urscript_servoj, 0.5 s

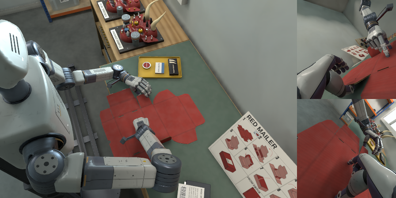R joints 75 20 -130 95 35 -13 28, 417 14 14, 12 0 -99, 5 100 1, 67, tips 14 -10 124, 14 100 125, 6 44 67, -10 40 60, -21 40 54. L joints 8 21 -2 59 121 -70 -113, 514 203 39, 40 -69 -60, -30 52 -80, 45, tips 15 -17 125, 21 -77 126, 4 -77 126, -12 -78 122, -27 -79 109. Torso joints 870. Camera 254 -497 1181, 20 50 -84, 93 -37 0
servoj([1.3161, 0.3442, -2.2669, 1.6544, 0.6105, -0.2249, 0.4970]) # right
rq_move(78) # right
set_thumb([0.014, -0.010, 0.124]) # right
set_index([0.014, 0.100, 0.125]) # right
set_middle([0.006, 0.044, 0.067]) # right
set_ring([-0.010, 0.040, 0.060]) # right
set_little([-0.021, 0.040, 0.054]) # right
servoj([0.1335, 0.3633, -0.0427, 1.0347, 2.1107, -1.2299, -1.9762]) # left
rq_move(136) # left
set_thumb([0.015, -0.017, 0.125]) # left
set_index([0.021, -0.077, 0.126]) # left
set_middle([0.004, -0.077, 0.126]) # left
set_ring([-0.012, -0.078, 0.122]) # left
set_little([-0.027, -0.079, 0.109]) # left
set_torso([0.870])

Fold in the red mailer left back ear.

servoj([1.3078, 0.3418, -2.2722, 1.6409, 0.6097, -0.2171, 0.4946]) # right
rq_move(117) # right
set_thumb([0.015, -0.001, 0.126]) # right
set_index([0.015, 0.094, 0.127]) # right
set_middle([0.006, 0.044, 0.070]) # right
set_ring([-0.010, 0.041, 0.063]) # right
set_little([-0.021, 0.040, 0.057]) # right
servoj([0.1094, 0.4086, -0.1081, 1.1948, 2.0766, -1.1334, -1.8546]) # left
rq_move(139) # left
set_thumb([0.015, -0.018, 0.124]) # left
set_middle([0.004, -0.076, 0.125]) # left
set_little([-0.027, -0.080, 0.109]) # left
set_torso([0.869])
